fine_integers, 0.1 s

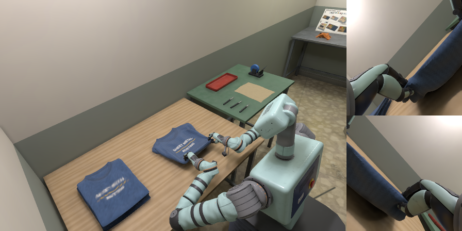R 515 -102 73, 61 0 -79, 79 0 61, 0, tips 13 34 103, 19 46 105, 4 47 106. L 514 111 72, 61 0 -80, -80 0 -61, 1, tips 17 -28 105, 18 -43 106, 3 -40 105. Base. Camera -87 671 1027, 62 -50 -61, -67 -74 -7
51486,-10231,7333,18460,18479,6303,30,1301,3407,10254,1862,4647,10516,415,4747,10596,51404,11091,7204,-18449,18487,-6224,113,1734,-2758,10479,1782,-4292,10575,332,-3968,10516,0,0,0

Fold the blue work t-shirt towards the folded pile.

49437,-10242,5503,18567,18606,6134,0,1646,6023,8825,1583,2590,9406,420,3471,9904,49381,11072,5439,-18524,18598,-6079,0,1709,-6241,8676,1468,-1759,9201,462,-2863,9807,0,0,0
